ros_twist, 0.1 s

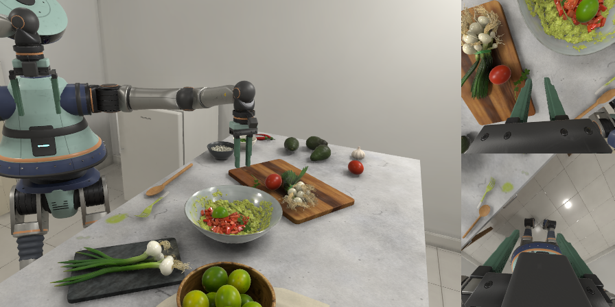R 345 43 311, 0 0 -100, 0 -100 0, 80. L 444 612 129, 6 0 -100, 6 -100 0, 26. Camera 1399 223 575, -87 32 -37, 33 94 3

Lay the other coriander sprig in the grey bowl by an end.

right_twist: {linear: {x: 0.000, y: 0.000, z: 0.000}, angular: {x: 0.00, y: 0.00, z: 0.00}}
right_gripper: {position: 0.080}
left_twist: {linear: {x: -0.177, y: 0.144, z: -0.010}, angular: {x: -0.01, y: 0.09, z: 0.08}}
left_gripper: {position: 0.026}
